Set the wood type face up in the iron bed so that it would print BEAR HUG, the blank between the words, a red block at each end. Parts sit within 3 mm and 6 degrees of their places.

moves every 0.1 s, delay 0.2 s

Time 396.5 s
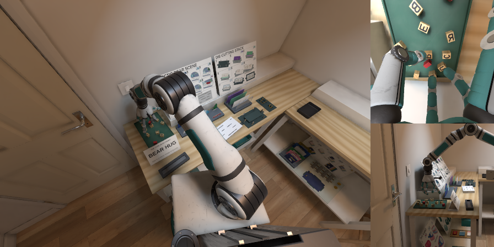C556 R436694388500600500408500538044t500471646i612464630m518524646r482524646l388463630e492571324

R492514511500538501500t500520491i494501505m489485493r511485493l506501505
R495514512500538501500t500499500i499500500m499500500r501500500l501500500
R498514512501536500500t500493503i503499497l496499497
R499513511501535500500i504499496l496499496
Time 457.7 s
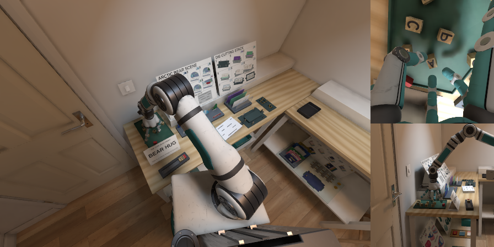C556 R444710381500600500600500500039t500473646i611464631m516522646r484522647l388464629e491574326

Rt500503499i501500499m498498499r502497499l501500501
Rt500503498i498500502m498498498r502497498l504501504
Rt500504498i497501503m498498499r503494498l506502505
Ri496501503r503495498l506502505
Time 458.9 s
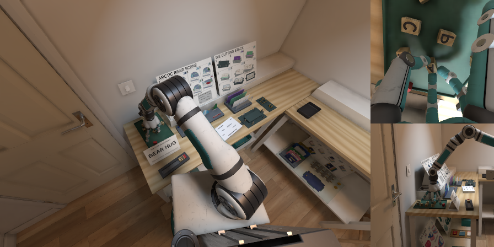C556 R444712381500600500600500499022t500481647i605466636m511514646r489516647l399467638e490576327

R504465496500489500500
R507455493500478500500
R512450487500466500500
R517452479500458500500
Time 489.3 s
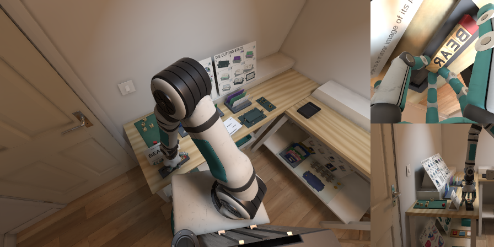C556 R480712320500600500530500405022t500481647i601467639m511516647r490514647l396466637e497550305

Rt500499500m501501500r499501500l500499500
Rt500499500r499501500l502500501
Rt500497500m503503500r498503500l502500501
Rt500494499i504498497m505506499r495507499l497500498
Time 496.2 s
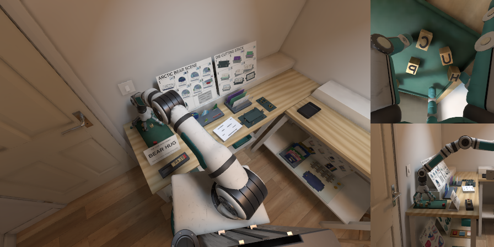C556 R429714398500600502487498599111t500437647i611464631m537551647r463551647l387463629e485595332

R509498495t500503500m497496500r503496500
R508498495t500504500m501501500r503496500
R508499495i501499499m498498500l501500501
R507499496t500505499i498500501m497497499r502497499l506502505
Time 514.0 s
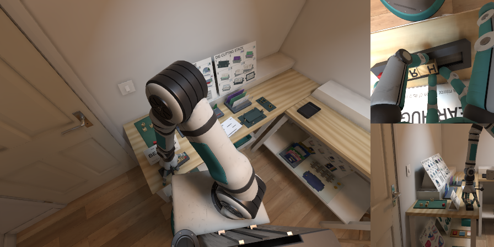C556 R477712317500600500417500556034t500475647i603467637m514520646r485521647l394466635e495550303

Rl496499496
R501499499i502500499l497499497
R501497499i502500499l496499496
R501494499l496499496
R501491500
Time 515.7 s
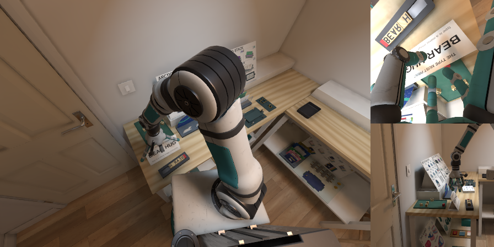C556 R459683340500600500450500586041t500471647i613464630m517523647r483523646l390465632e507541298

R466515551500526501500
R467521550501525501500
R468526548501524500500
R469529546501522500500
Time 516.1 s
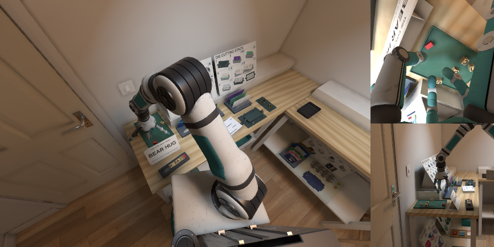C556 R443687363500600499486501599041t500471647i613464630m517523647r483523646l390465632e497554311

R470531544501520501500
R471531542502517501500
R476527536502514501500
R482521527501511501500
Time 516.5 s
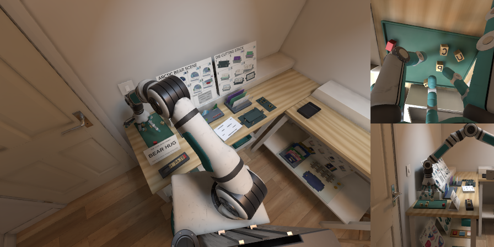C556 R430699383501600499520501598041t500471647i613464630m517523647r483523646l390465632e487576324

R490511515501506501500
R497503505501502501500
hold
hold
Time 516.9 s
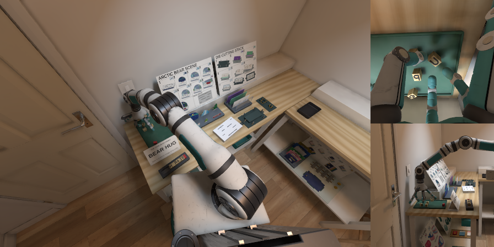C556 R422708395501600499536500593041t500471647i613464630m517523647r483523646l390465632e483596330

R501506499t500501500m499499500l497499497
R501513499t500504500m498497500r502497500
R501513499t500503499i499500500m498498499r501498499l498499498
R501507499t500501500i500500499m499499500r501500500l497499497
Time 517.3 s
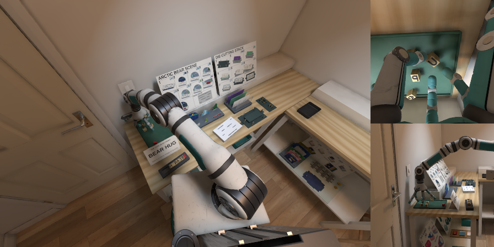C556 R421709396500600500536500593041t500472647i613464630m517523647r483523646l390465632e483597330

R501502499t500501500m499499500r502498500
Rt500503499i502499498m499498500r501499500l498499498
R501499499t500501500i504499496m500499500r500500501l497499497
Rt500501500r500499500
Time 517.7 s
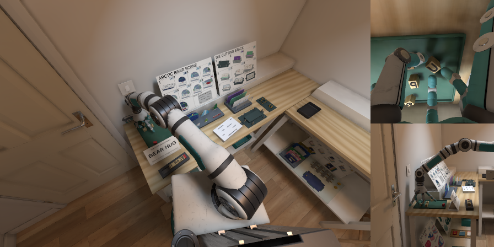C556 R422714396500600500536500593037t500474647i609465633m515521646r484522646l390464632e482600331

Rt500502499i502499498m498498499r501498499l499500499
Rt500502500i503499497m498498500r502498500l497499497
Rt500504500m497497500r503495500
Rt500503501m498497501r503496501
Rt500504500m498497500
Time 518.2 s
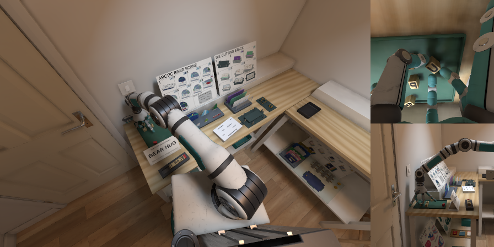C556 R422714396500600500536500593030t500477646i609465633m513518646r486519646l391465632e482600331

Rt500504500m497496500r503496500
Rt500501499m499499499r501499499
Rt500503498i501499499m498497498r502498498l500500499
R501498499t500502498i499500500r501499498l502500501
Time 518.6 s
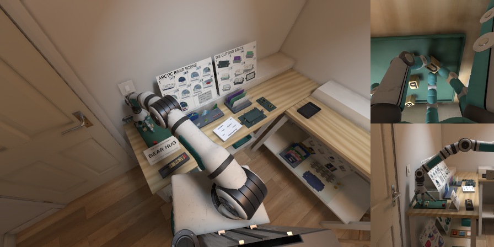C556 R421714396500600500536500593023t500481647i609465633m512516647r489515647l390464632e482600331

R501494499t500504499i499500501m498496499r502498499l502501502
R501488499i498501501l501500501
R501482499
R502477498500499500500m498496498
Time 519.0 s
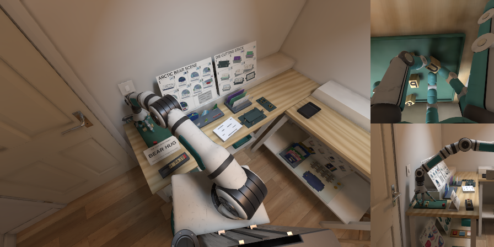C556 R422712396500600500536500593022t500481646i607465635m511516647r490514645l394466635e482599331

R506474491500488500500i496501503
R510472484500475500500
R515470475500462500500
R520470469500454500500
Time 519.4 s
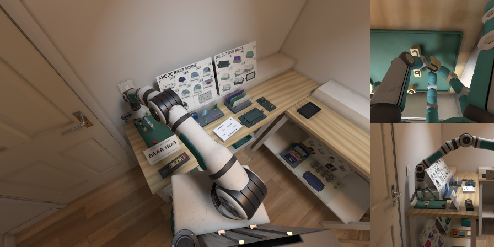C556 R423703393500600500525500597021t500481647i605466636m512516647r490513646l393465635e484591329

R524470463500451500500i498501501m497496498
R526471459500450500500i498501501l501500501
R529472455499450499500
R531474452499450499500i499500501
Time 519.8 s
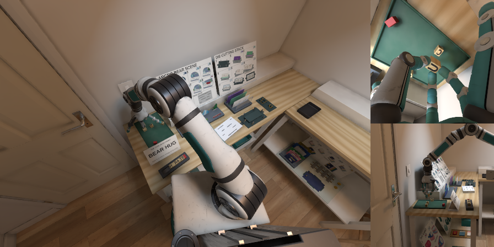C556 R431691380499600501459499591021t500481647i601467638m511516647r490513646l393465635e489571321

R532477449500450499500
R533480447500450499500
R534484446499450499500
R534488446499450499500
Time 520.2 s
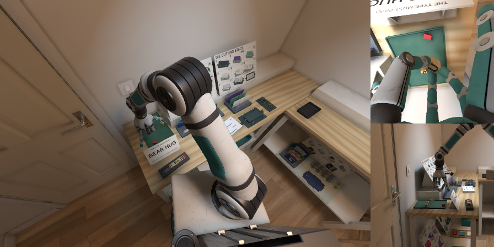C556 R444681359499600501408499539021t500481647i600467639m511516647r490513646l394465635e498552308

R533493447499450500500
R532498448499449500500
R531506452500449499500
R528513456500450499500
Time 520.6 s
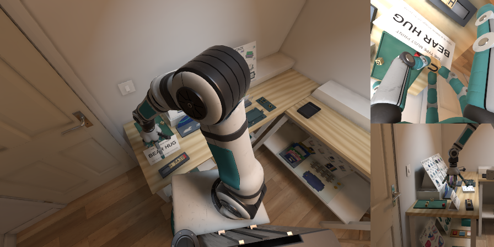C556 R457677337499600500406499466021t500481647i600467639m511516647r490513646l394465635e509539295

R524520463499450499500m498495497r502499499
R520527469499450500500
R514536477500450500500
R510541485500451500500
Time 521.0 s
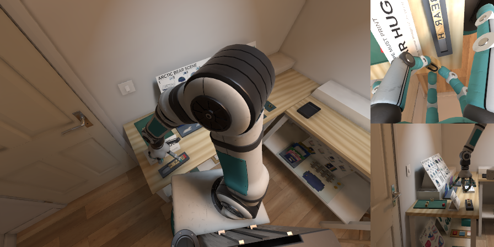C556 R468683320500600500455500411021t500481647i600467639m512516647r490513646l394465635e514535287

R506543492500458500500
R504540496500468500500
R502530499500482500500
R501518499
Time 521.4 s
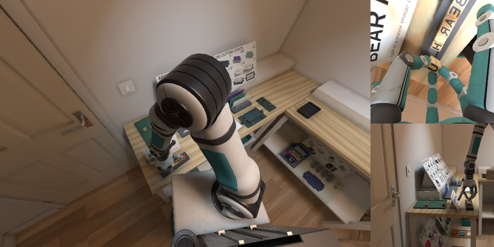C556 R472701314500600500519500402021t500481647i600467639m512516646r491513645l394465635e503542293

R501508500500499501500
Rm497496498r501500500
hold
Ri501500499
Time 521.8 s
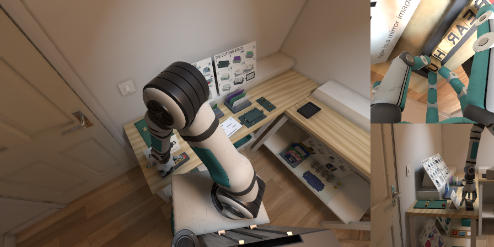C556 R472709313500600500530500404021t500481647i600467639m512516646r491513645l394465635e495548298

hold
R501501500500498500500
R501503500500497500500
R501505500
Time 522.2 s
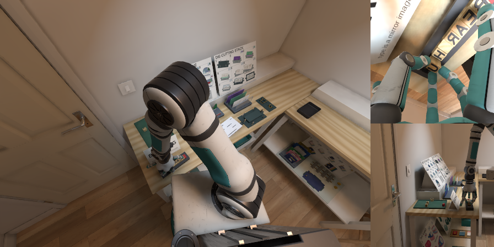C556 R472709313500600500530500404021t500481647i600467639m512516647r491514646l394465635e495548298

R502505500500499500500
R503504501
R503503501
R502503500
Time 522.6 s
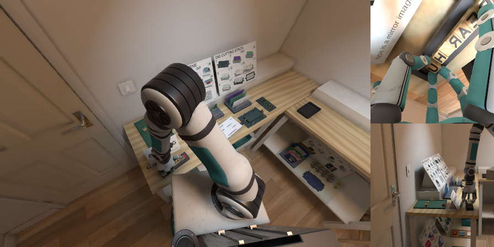C556 R472711314500600500532500405021t500481647i601467639m512516647r491514646l394465635e494549299

R502503500r500499500l499500499
hold
hold
R501500499l501501501
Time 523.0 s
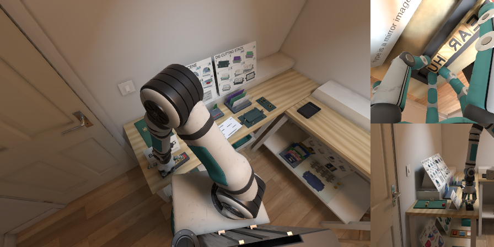C556 R473712314500600500532500405021t500481647i602467638m511516647r490514646l394465635e493551300

Rr501499499l503501502
Rt500503499m498497499l502501502
Rt500501500m499499500l500500499
Rt500499500m500501500r500501500l498499498
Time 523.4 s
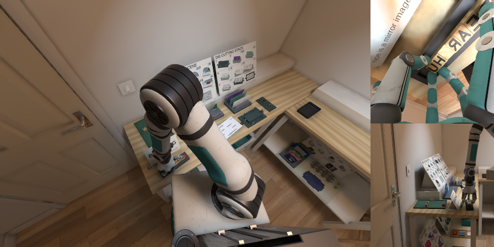C556 R473712314501600500532500405021t500481647i602467638m511516647r490513646l395466636e493551300

Rr499501501
Rm501501499r499502500l496498497
Rt500499499r499502500l496499497
Rt500496500m502502500r498503500
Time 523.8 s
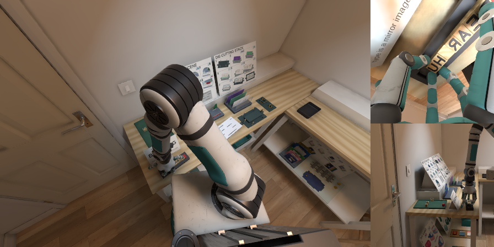C556 R473712314501600500532500405023t500480647i602467638m512517647r490514646l398466638e493551300

Rt500493500i504499498m504505500r495506500l496499497
Rt500491500i507498494m506507500r493509500l496499497
Rt500490500i508498494m507509500r492511501l496499497
Rt500489500i506498495m507510500r492511501l496499496
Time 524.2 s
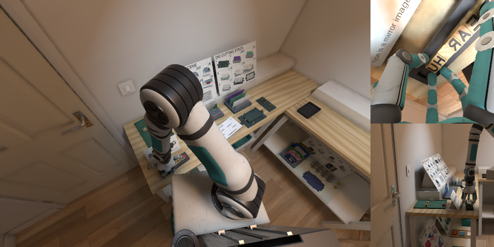C556 R473712314501600500532500405032t500475647i604466636m514520646r487518646l393465635e493551300

Rt500488500i507498494m507510500r492511501l496499496
Rt500488500i504498496m507510500r493510500l496499496
Rt500489500i502499498m507510500r493510500
Rt500489500m507510500r493510500
